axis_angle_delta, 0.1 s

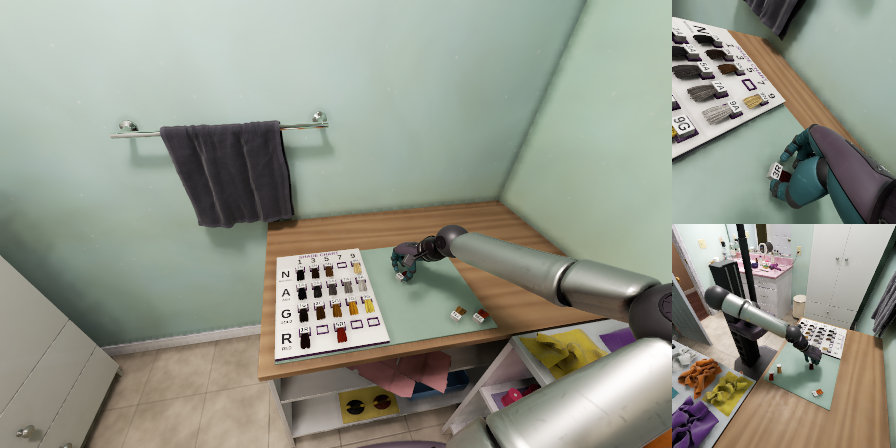R 556 -94 37, 0 0 -100, 91 42 0, 16, tips 15 25 125, 15 69 125, 7 44 74, -10 40 66, -22 39 59. Base. Camera 28 146 639, 79 -6 -61, -7 -100 0

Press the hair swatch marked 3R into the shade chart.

position: 0.0 0.1 -0.7; rotation: 0.23 -0.82 0.53 0.1; gripper: 1.2; thumb: 0.0 0.6 0.0; index: 0.0 -0.4 0.0; middle: 0.0 0.0 0.0; ring: 0.0 0.0 0.0; little: 0.0 0.0 0.0
